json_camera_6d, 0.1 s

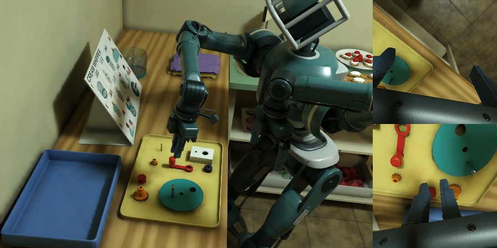R -31 84 1218, -23 83 50, 35 55 -75, 16. L 214 76 1081, -7 82 57, 40 55 -74, 110. Base. Camera 1758, 7 -82 -57
{"right": {"position": [-0.031, 0.084, 1.218], "rotation": [0.906, 0.000, 0.423, 0.352, 0.553, -0.755], "gripper": 0.016}, "left": {"position": [0.214, 0.076, 1.081], "rotation": [0.916, -0.178, 0.359, 0.395, 0.548, -0.737], "gripper": 0.110}, "base": [0.000, 0.000, 0.000]}

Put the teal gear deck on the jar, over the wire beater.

{"right": {"position": [-0.031, 0.120, 1.189], "rotation": [0.890, -0.024, 0.455, 0.393, 0.546, -0.740], "gripper": 0.024}, "left": {"position": [0.214, 0.077, 1.081], "rotation": [0.916, -0.178, 0.359, 0.395, 0.549, -0.737], "gripper": 0.110}, "base": [0.000, 0.000, 0.000]}
